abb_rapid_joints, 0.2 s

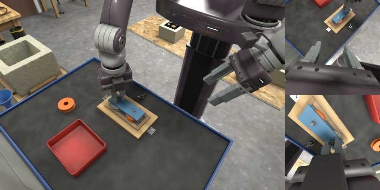R joints -16 47 25 68 0 39 -44, 518 -57 68, -1 0 -100, 87 -50 0, 16. L joints 24 0 48 106 69 40 41, 409 196 194, 36 -50 -79, -82 -58 -1, 65. Torso joints 896. Base. Camera 773 251 532, -51 -41 -75, -64 77 2
T_ROB_R: MoveAbsJ [-16.1,47.4,25.5,68.1,-0.2,39.4,-43.7], vmax, fine, tool0;
T_ROB_R: g_MoveTo 15.7;
T_ROB_L: MoveAbsJ [23.9,0.1,48.2,105.6,69.0,40.4,41.1], vmax, fine, tool0;
T_ROB_L: g_MoveTo 65.0;
Set_torso [896.1];
Set_base [0.0,0.0,0.0];

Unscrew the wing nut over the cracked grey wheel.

T_ROB_R: MoveAbsJ [-16.2,47.6,25.3,67.8,-0.2,40.1,-72.1], vmax, fine, tool0;
T_ROB_R: g_MoveTo 0.4;
Set_base [-0.1,-0.2,0.0];
